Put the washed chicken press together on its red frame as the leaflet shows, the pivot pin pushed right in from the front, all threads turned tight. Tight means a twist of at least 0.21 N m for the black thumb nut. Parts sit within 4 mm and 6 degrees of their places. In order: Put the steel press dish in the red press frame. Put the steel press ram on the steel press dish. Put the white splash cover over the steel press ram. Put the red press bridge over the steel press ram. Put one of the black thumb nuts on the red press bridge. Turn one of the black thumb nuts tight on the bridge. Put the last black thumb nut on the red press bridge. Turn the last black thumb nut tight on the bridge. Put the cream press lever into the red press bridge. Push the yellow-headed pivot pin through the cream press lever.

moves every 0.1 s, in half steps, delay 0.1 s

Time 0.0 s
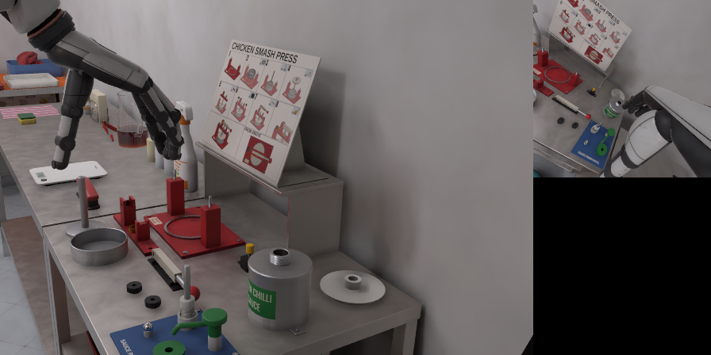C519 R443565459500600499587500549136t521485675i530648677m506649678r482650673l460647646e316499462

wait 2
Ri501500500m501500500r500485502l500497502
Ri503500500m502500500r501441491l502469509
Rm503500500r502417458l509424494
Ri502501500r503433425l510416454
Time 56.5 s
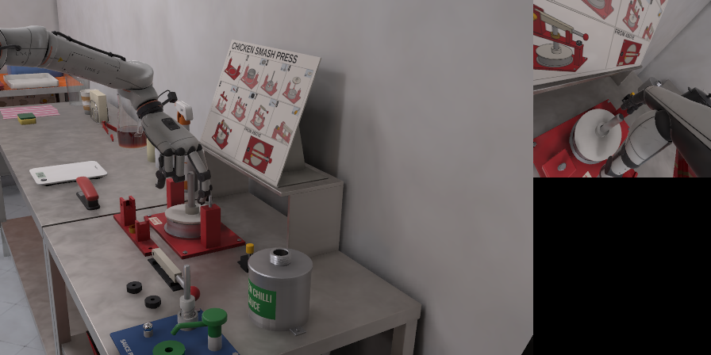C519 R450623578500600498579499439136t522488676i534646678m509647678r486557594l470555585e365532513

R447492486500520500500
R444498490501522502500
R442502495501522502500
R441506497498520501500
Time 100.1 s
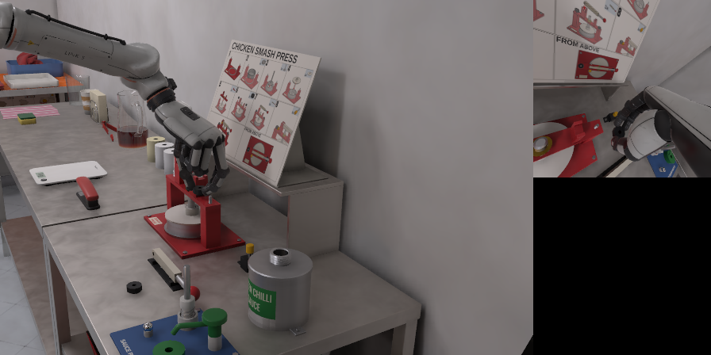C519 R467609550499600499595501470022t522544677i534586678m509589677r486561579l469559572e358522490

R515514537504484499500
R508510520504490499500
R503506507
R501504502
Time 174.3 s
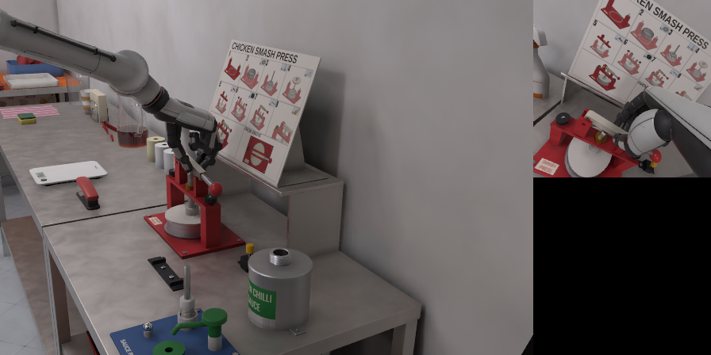C519 R459606576505599515588488545010t521551677i534582679m509583678r485561580l469560572e352519484

R500500504486500503500
R500498504488500503500
R499500503489500500500
R499500503491500499500
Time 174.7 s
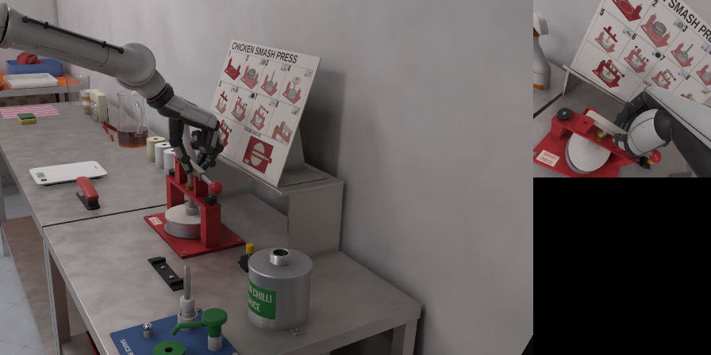C519 R460607577503600505589495546010t521551677i534581679m509583678r485561580l469560572e355521488

R498500501
R499500498497498499500
hold
hold
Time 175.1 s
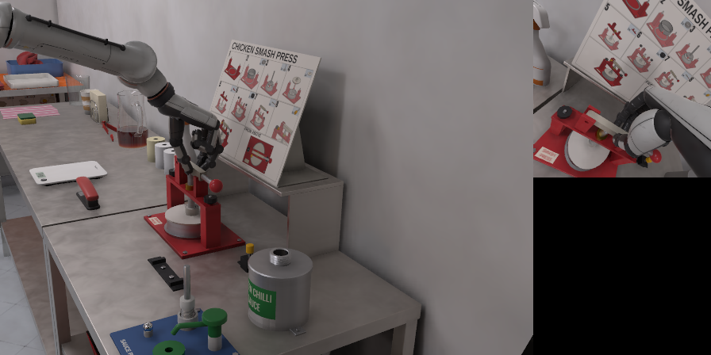C519 R460608577503600500588497547010t521551677i534581679m509583678r485561580l469560572e356521489

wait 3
R499502498t503516495i498491497m500493497
Rt500499500i500499500m500499500
Ri500501500m500501500
Rt500499500i500502500m500502500
Rt500499500i500502500m500502500
Rt500498500i500503500m500503500
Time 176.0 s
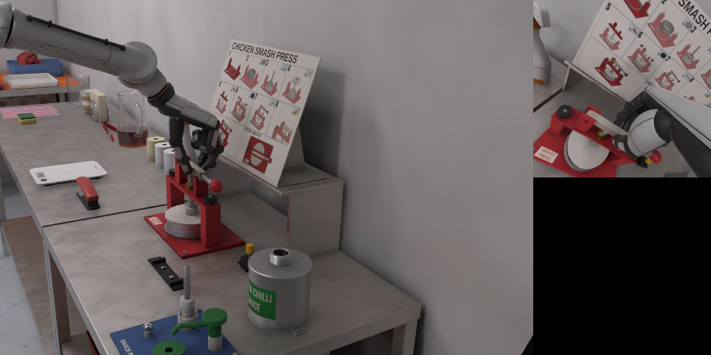C519 R460608577503600500588497547014t521548677i534583679m509584678r485561580l469560572e356521489

Rt500492499i500508499m500508499r500499502l501497503
Ri500508499r500497509l500498504
Rm500504500r500499507l501498508
Rr500499504l501499505
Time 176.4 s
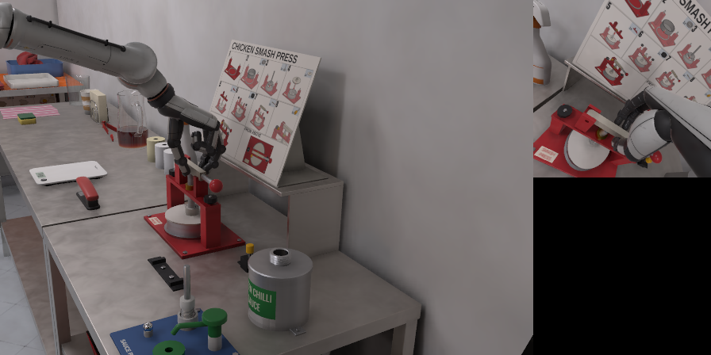C519 R460608577503600500588497547028t521542676i534591678m509592677r486559583l469557575e356521489

Rr500500503
Ri500499500r500500503l500500502
Rr500500503l500500502
Rr500500503l501500502
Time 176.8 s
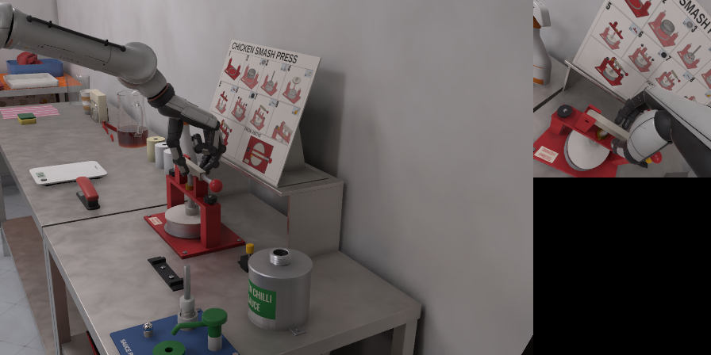C519 R460608577503600500588497547031t521540676i534593678m509592678r486558589l469556581e356521489

Rr500500503l501500502
R499488496i500501500m500501500r500499502l501500502
R499472498r500499502l500499502
R502462493500502500500
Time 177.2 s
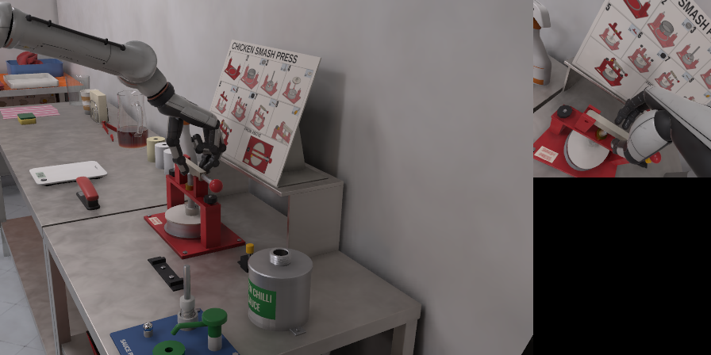C519 R460607577503600500588497547031t521540676i534592678m509593678r486557593l470556584e356521489

R505466481500506500500
R515468462501510502500l501500500
R526468440501516502500
R536472421500524500500
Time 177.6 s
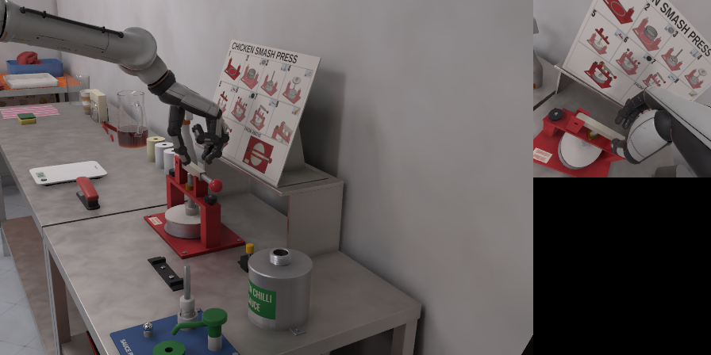C519 R462599572503600500591497542032t521540676i534593678m509593678r486557594l470555585e355521487

R540482411498528501500
R547494406499528503500
R550506409498528501500
R552524413498530501500
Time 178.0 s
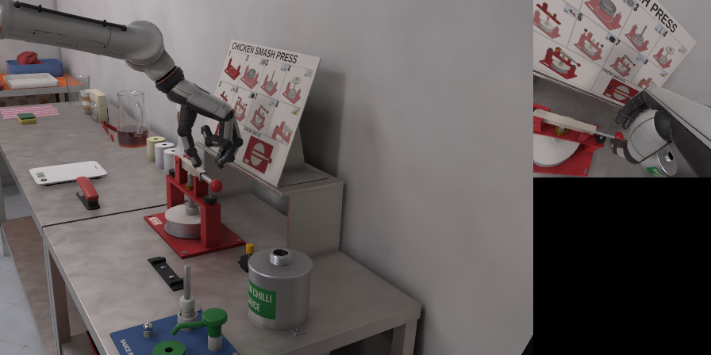C519 R472596553502600501597498523032t521540676i534593678m509593678r486557594l470555585e354520483

R552540419498532501500
R552554430498532501500
R553570443497530499500
R548578464497528499500
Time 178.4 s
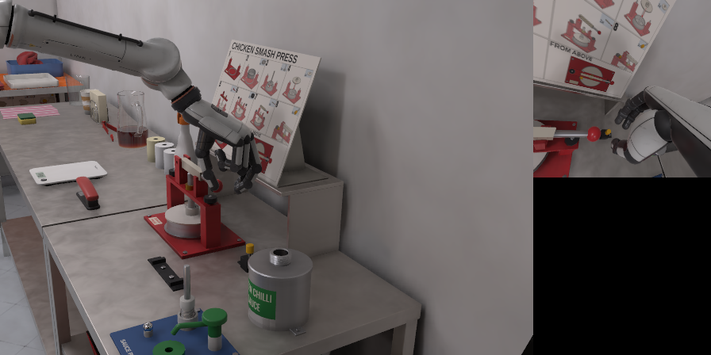C519 R483606536500600501600500499032t521540676i534593678m509593678r486557594l470555585e359521484

R543586479497526499500
R538584492497522499500
R529574502499516498500
R518556508499512498500
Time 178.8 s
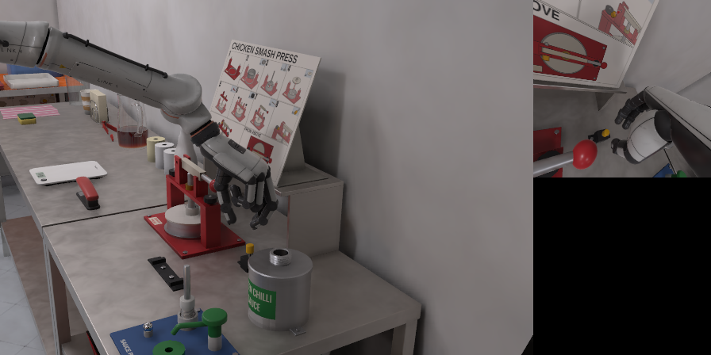C519 R492624533499600500598501481032t521540676i534593678m509593678r486557594l470555585e370526489

R510538509499508498500
R507522508499506498500
R503512503
hold
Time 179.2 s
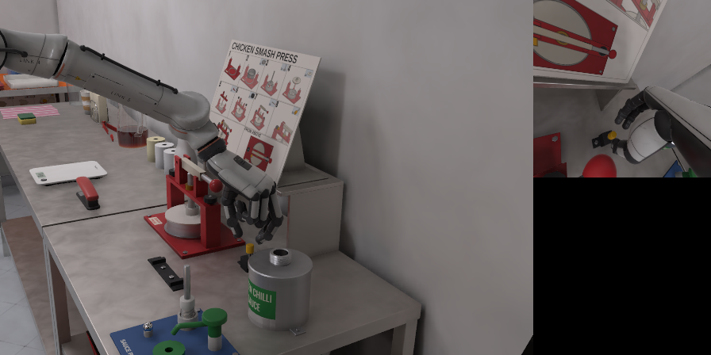C519 R495632534500600500597500475032t521540676i534593678m509593678r486557594l470555585e376529493

hold
hold
hold
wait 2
R498510501
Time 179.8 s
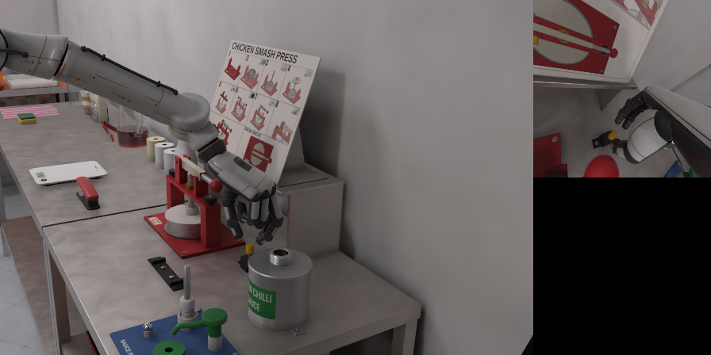C519 R495632534500600500597500475032t521540676i534593678m509593678r486557594l470555585e376529493

R498522501
R500524500
R499520498
R499516498
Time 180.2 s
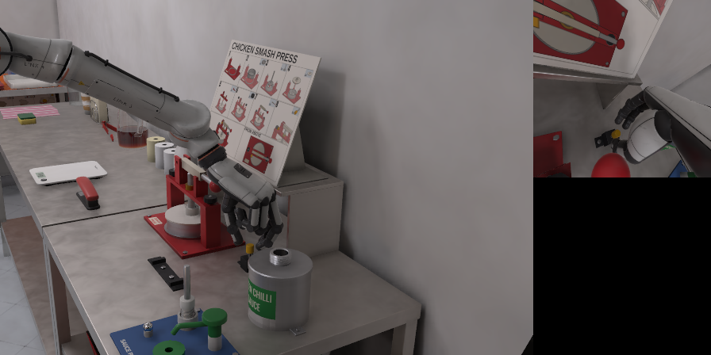C519 R495637535500600500597500476032t521540676i534593678m509593678r486557594l470555585e378530494

R499512498
R499506498
hold
hold
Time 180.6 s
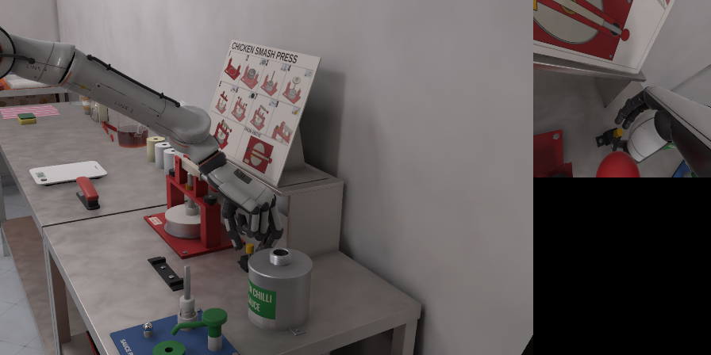C519 R495639534500600500597500475032t521540676i534593678m509593678r486557594l470555585e379531494

Rt501501500i500497500m500497500
Rt501503500i500495500m500495500
Rm500495500
Rt500503501i499495500m500495500
Rt500503501i500495500m500495500
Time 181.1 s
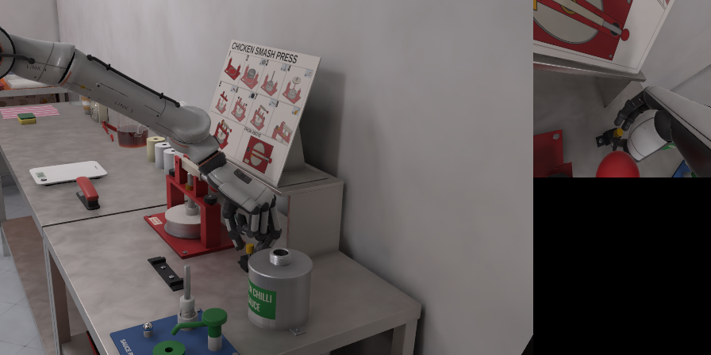C519 R495639534500600500597500475024t521543676i534588678m509588678r486557594l470555585e379531494

Rt500504500i500495500m500495500
Rt500506500i500495500m500495500
Rt500505500i500495500m500495500
Rt500505500i500495500m500495500
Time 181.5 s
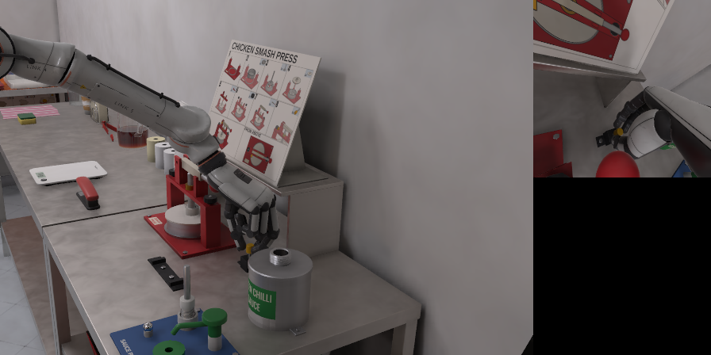C519 R495639534500600500597500475012t522548677i534582678m509582678r486557594l470555585e379531494

Rt500501500i500499500m500499500
Rt500507498i499498499m500498499r500500498l500500499
Rt501513496i498495498m500496497r500500496l501500496
Rt501516495i498493497m500493496r500500496
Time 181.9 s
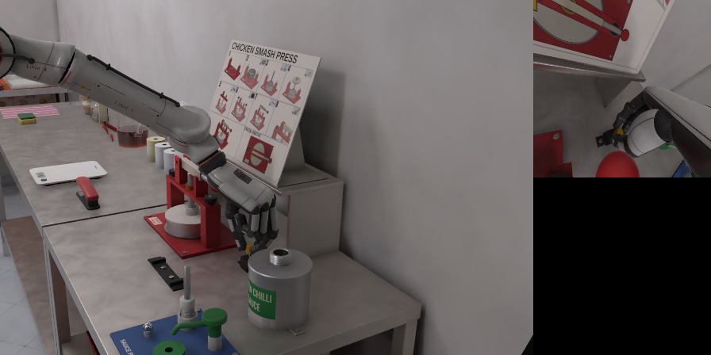C519 R495639534500600500597500475009t521550677i534580678m509580678r486557593l470555584e379531494

Rr500500496l501501496
Rt501515495i499492497m499492497r500500496l501501496
Rr500501496
Rr500501496l500501497
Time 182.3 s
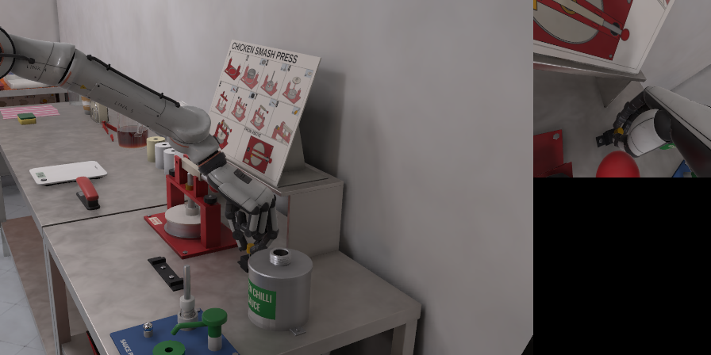C519 R495639534500600500597500475007t522551676i534580678m509580678r486557587l470556578e379531494

R497496499t501514496r500501496l500501497
R497484499
R500470500r500501496l500501497
R500462500
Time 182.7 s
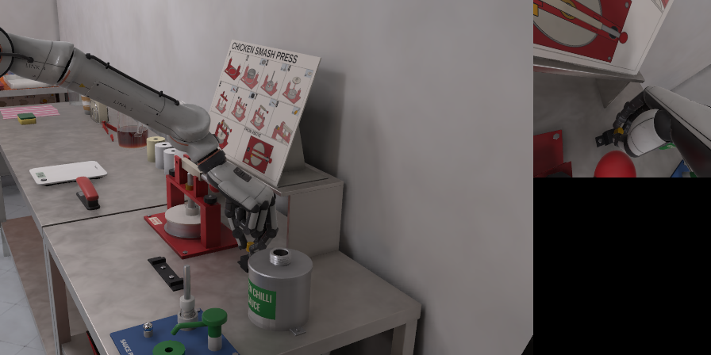C519 R495637535500600500597500476007t522551676i534580678m508579678r486558583l470557575e378531494

R497462499
R497458497500498500500r499502499l500501499
R494452496498496501500
R484440493492488501500
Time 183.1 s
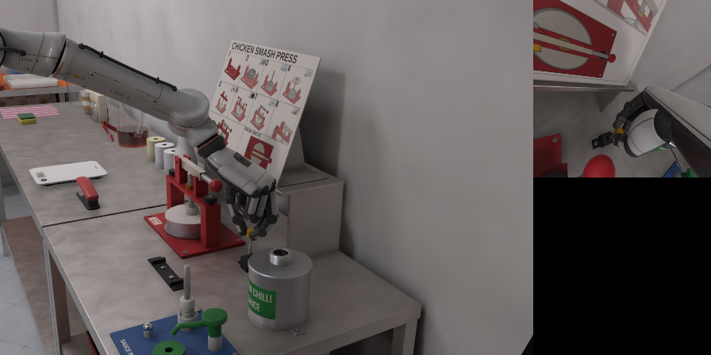C519 R495629534500600499597500476007t522552676i534580678m508579678r486559580l469559573e376529493

R470434490486480501500r500502499
R462438491484474502500
R460450492479470502500
R458464493477470502500
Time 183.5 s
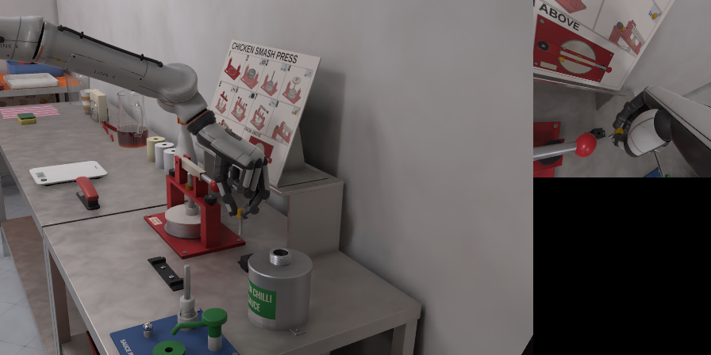C519 R488615532501599489600498492007t522552676i534580678m508579678r486561580l469559572e368525489

R460470496477470502500
R461476498480470504500
R461478500480470504500
R460482503477470502500
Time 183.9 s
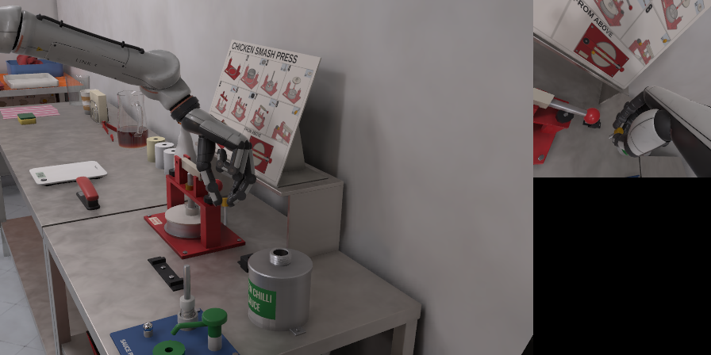C519 R480609531504596472599500516007t522552676i534580678m508579678r486561580l469559572e361522486

R463484504479470502500
R464488506479470502500
R465488505479472502500
R466490507479472502500
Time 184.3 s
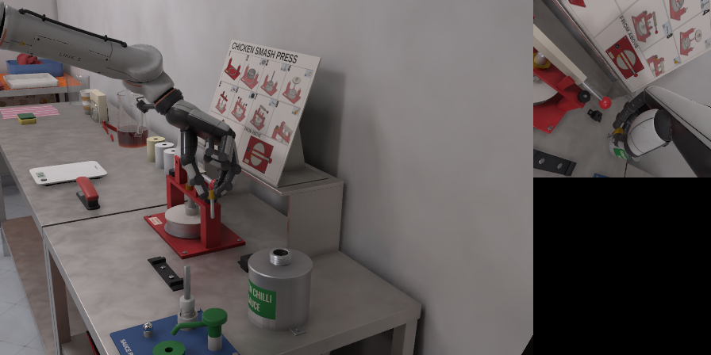C519 R473606532512590458592506538007t522552676i534580678m508579678r486561580l469559572e355520484

R466490507479470502500
R465494509477470502500
R465494509478470500500
R468496511478472500500
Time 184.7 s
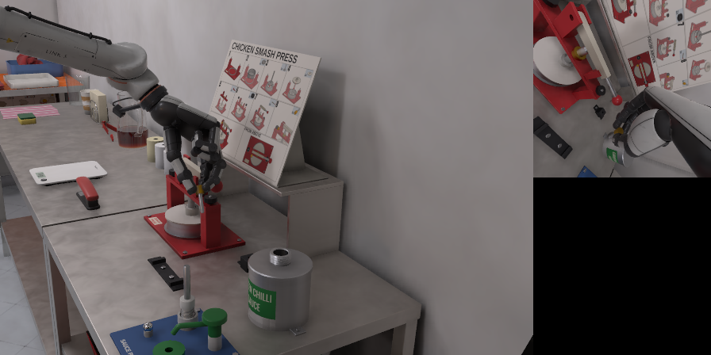C519 R466604533522582447581514556007t522552676i534580678m508579678r486561580l469559572e350519482

R469496510478472500500
R468498512478472500500
R468498512478470500500
R469498514478472500500
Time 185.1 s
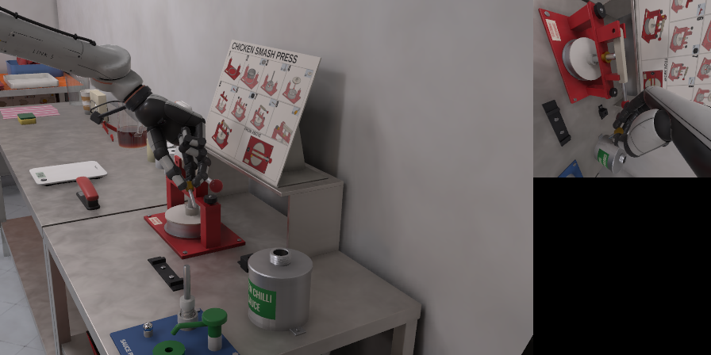C519 R460603536536572440567524570007t522552676i534580678m508579678r486561580l469559572e346518480

R471500514478472500500
R471502514477472501500
R473502513478472500500
R472502515478472498500
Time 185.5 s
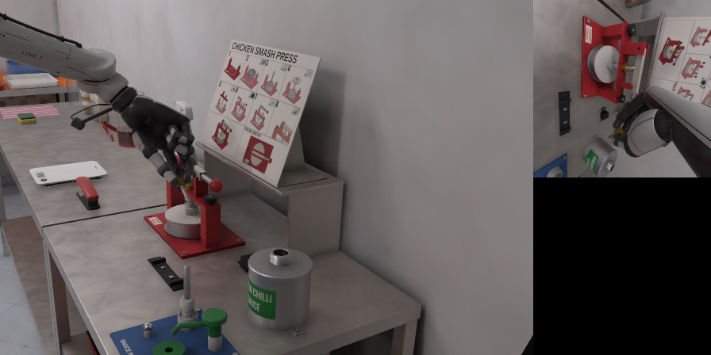C519 R454603539550560438551537577007t522552676i534580678m508579678r486561580l469559572e343518479

R473502513478472498500
R474502515478472498500
R474502517478472498500i497491498
R474504517478470498500
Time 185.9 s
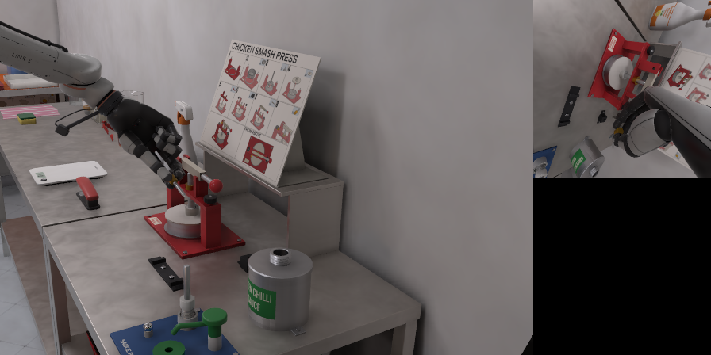C519 R449603543565548441535550579007t522552676i534580678m508579678r486561580l469559572e341518477

R476504516478472498500
R478504515477472496500
R478506515477472496500
R478506515477472496500
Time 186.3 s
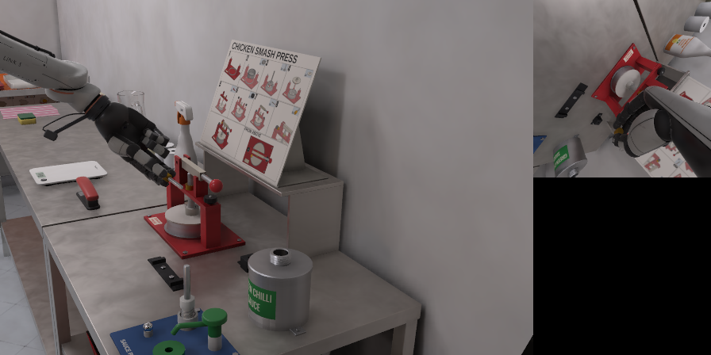C519 R445603548578536450519564575007t521551677i533579679m508579678r486561580l469559572e340518476

R479506517477472496500
R481506518477472496500
R481506518477472496500
R481506518477474496500
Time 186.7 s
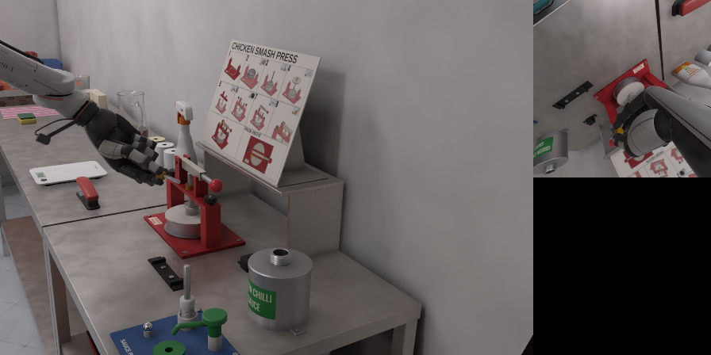C519 R441604553589525463506576565007t521551677i533579679m508579678r486561580l469559572e339518476

R481506518478472494500
R484506519478472494500
R486506518478472494500
R487506520478472494500
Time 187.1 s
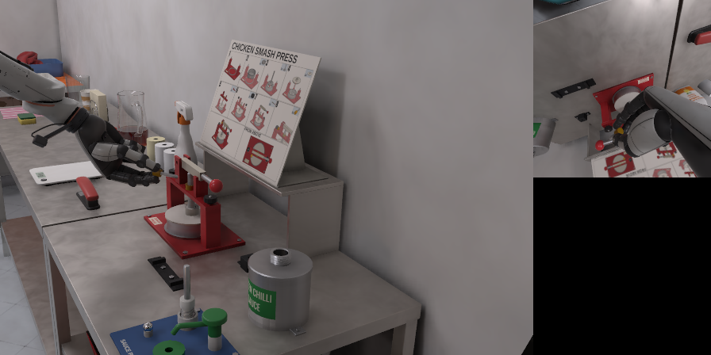C519 R437605559597515479497586550007t521551677i533579679m508579678r486561580l469559572e339518476

R486506518476472494500
R488506520476472492500
R489506521477474492500
R489506521478474494500
